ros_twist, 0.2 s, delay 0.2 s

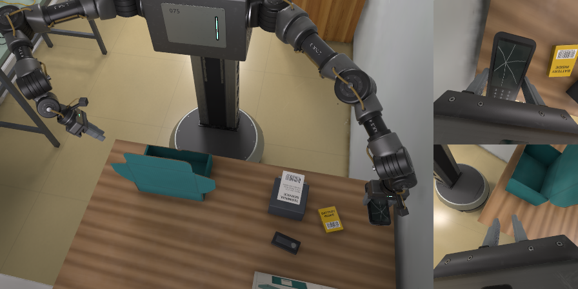R 473 -297 147, -5 60 -80, 77 53 35, 26. L 527 689 74, 0 0 -100, 11 -99 0, 67. Base. Camera 1086 312 1239, -50 -14 -85, -20 98 -5

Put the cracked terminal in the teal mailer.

right_twist: {linear: {x: 0.000, y: 0.000, z: 0.000}, angular: {x: 0.00, y: 0.00, z: 0.00}}
right_gripper: {position: 0.026}
left_twist: {linear: {x: -0.009, y: -0.217, z: 0.042}, angular: {x: -0.01, y: 0.00, z: 0.49}}
left_gripper: {position: 0.059}
cmd_vel: {linear: {x: 0.000, y: 0.000}, angular: {z: 0.00}}
